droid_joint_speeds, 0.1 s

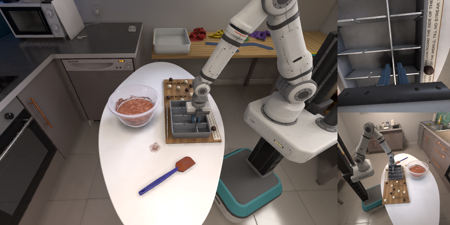R joints 26 30 128 0 23 88, 426 -176 49, 0 0 -100, -92 40 0, 16. Torso joints 532. Base. Camera 818 307 688, -32 -65 -69, -90 44 1

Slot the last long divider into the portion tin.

[0.00, -0.05, 0.02, 0.00, 0.04, 0.00, 0.85, 0.001, 0.000, 0.000, 0.00]
